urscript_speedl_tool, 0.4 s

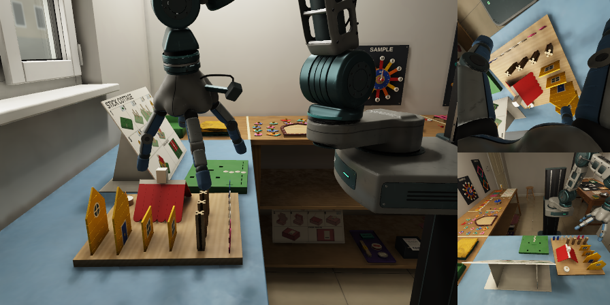R -70 179 586, 4 98 20, -97 9 -24, 160, tips 0 -93 158, 124 0 138, 0 93 158, -124 0 138. Base. Camera 382, 0 29 96, 100 1 0

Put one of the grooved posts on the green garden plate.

speedl(in_tool([0.077, -0.006, 0.059, -0.03, -0.20, 0.53]), a=5)
rq_move(0)
set_thumb([0.000, 0.000, 0.000])
set_index([0.000, 0.000, 0.000])
set_middle([0.000, 0.000, 0.000])
set_ring([0.000, 0.000, 0.000])
set_base([0.000, 0.000, 0.000])
